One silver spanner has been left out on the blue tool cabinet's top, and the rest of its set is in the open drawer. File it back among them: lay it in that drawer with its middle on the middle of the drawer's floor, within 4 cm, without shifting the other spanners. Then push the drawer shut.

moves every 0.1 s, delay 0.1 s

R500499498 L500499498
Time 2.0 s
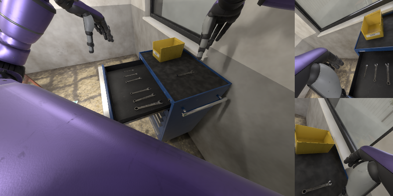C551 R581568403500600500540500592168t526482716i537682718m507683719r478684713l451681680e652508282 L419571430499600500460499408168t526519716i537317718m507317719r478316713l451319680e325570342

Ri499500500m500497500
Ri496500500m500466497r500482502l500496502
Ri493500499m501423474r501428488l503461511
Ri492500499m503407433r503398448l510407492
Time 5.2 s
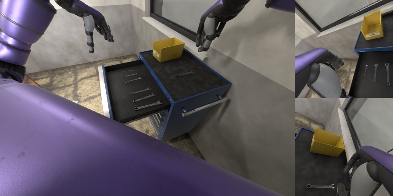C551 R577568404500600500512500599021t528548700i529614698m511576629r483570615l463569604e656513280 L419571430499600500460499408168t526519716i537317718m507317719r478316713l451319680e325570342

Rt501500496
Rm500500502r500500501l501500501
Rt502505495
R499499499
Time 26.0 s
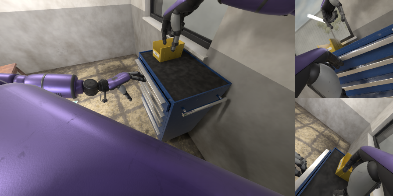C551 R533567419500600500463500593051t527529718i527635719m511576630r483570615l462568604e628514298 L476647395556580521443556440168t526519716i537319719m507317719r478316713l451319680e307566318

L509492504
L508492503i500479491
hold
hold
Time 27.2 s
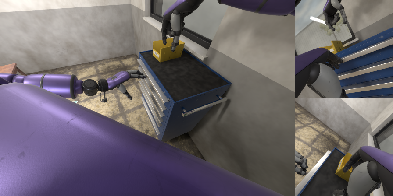C551 R533567419500600500463500593051t527529718i527635719m511576630r483570615l462568604e628515299 L473644394558578524445559441168t526519716i538304713m507317719r478316713l451319680e306560316

L465496486i499511505
Re495509505 L464493487499501501500i499508503e498456495
L465489487i499507503
L467487488
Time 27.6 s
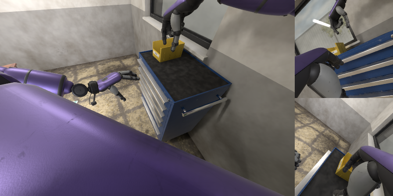C551 R533567419500600500463500593051t527529718i527635719m511576630r483570615l462568604e628515299 L460639388560576525447562442168t526519716i537317718m507317719r478316713l451319680e304536314

L472488490
L479489492
L487493494
hold
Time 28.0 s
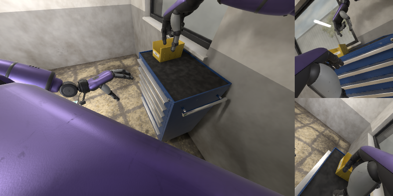C551 R533567419500600500463500593051t527529718i527635719m511576630r483570615l462568604e628515299 L450634385559577524446560441168t526519716i537318718m507317719r478316713l451319680e306520310

L498501498
hold
hold
L498499498
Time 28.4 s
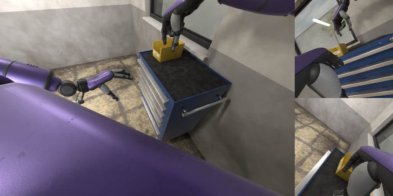C551 R533567419500600500463500593051t527529718i527635719m511576630r483570615l462568604e628515298 L450635385559578523445559441168t526519716i537318718m507317719r478316713l451319680e306519310

hold
hold
hold
hold
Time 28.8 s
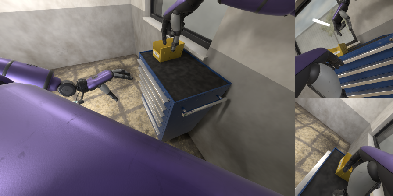C551 R533567419500600500463500593051t527529718i527635719m511576630r483570615l462568604e628515298 L450635385559578523445559441168t526519716i537318718m507317719r478316713l451319680e306519310

hold
hold
hold
hold
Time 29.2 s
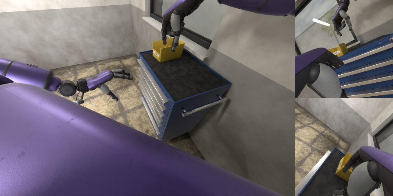C551 R533567419500600500463500593051t527529718i527635719m511576630r483570615l462568604e628515298 L450635385559578523445559441168t526519716i537318718m507317719r478316713l451319680e306519310

hold
hold
hold
hold
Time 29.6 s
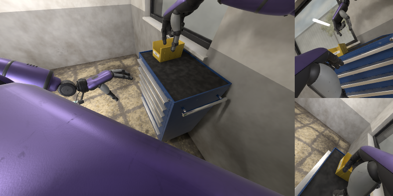C551 R533567419500600500463500593051t527529718i527635719m511576630r483570615l462568604e628515298 L450635385559578523445559441168t526519716i537318718m507317719r478316713l451319680e306519310

hold
hold
hold
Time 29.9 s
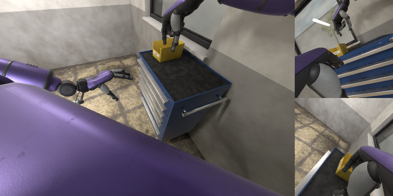C551 R533567419500600500463500593051t527529718i527635719m511576630r483570615l462568604e628515298 L450635385559578523445559441168t526519716i537318718m507317719r478316713l451319680e306519310

hold
hold
hold
hold
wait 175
done
